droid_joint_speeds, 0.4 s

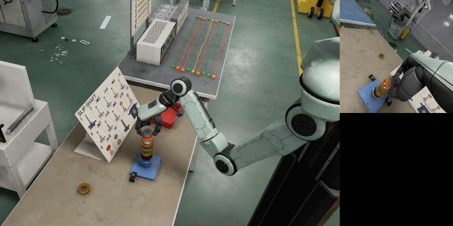R joints 69 22 109 28 -103 -36, 372 -464 1039, 0 0 -100, 94 -33 0, 25, tips 22 25 148, 20 84 150, 8 54 77, -14 51 67. Torso joints 722. Base. Camera 751 375 1967, -37 -65 -66, -90 43 8

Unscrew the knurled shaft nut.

[-0.22, -0.18, 0.30, -0.71, 0.22, 0.95, 0.70, -0.004, -0.015, 0.000, -0.002, 0.024, 0.001, 0.000, 0.000, 0.020, 0.003, -0.008, 0.020, 0.000, 0.000, 0.000, 0.000]
